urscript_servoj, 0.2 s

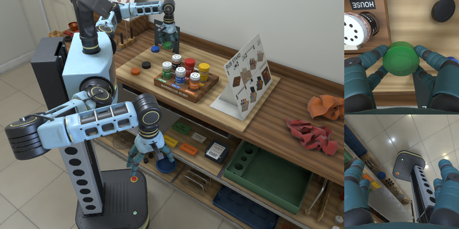R joints 63 129 -46 134 -62 93 -6, 237 -422 254, 1 0 -100, -95 -31 -1, 112, tips 19 -66 131, 19 66 131, -19 66 131, -19 -66 131. L joints 70 89 -63 99 -89 97 145, 401 484 175, 1 0 -100, -71 70 -1, 39, tips 19 26 130, 19 -29 131, -19 -28 131, -19 27 131. Torso joints 725. Base. Camera 221 -983 966, 11 73 -67, 99 -12 2
servoj([1.0962, 2.2549, -0.8017, 2.3398, -1.0897, 1.6297, -0.1036]) # right
rq_move(0) # right
set_thumb([0.019, -0.066, 0.131]) # right
set_index([0.019, 0.066, 0.131]) # right
set_middle([-0.019, 0.066, 0.131]) # right
set_ring([-0.019, -0.066, 0.131]) # right
servoj([1.2187, 1.5559, -1.0915, 1.7297, -1.5545, 1.6942, 2.5352]) # left
rq_move(166) # left
set_thumb([0.019, 0.026, 0.130]) # left
set_index([0.019, -0.029, 0.131]) # left
set_middle([-0.019, -0.028, 0.131]) # left
set_ring([-0.019, 0.027, 0.131]) # left
set_torso([0.725])
set_base([0.000, 0.000, 0.0000])

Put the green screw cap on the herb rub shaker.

servoj([1.0883, 2.2440, -0.7920, 2.3393, -1.0904, 1.6314, -0.0920]) # right
servoj([1.2172, 1.5476, -1.0930, 1.7163, -1.5581, 1.6938, 2.5291]) # left
rq_move(200) # left
set_thumb([0.018, 0.001, 0.121]) # left
set_index([0.020, 0.014, 0.109]) # left
set_middle([-0.018, 0.015, 0.109]) # left
set_ring([-0.018, -0.015, 0.109]) # left
set_base([-0.023, -0.018, 0.0530])
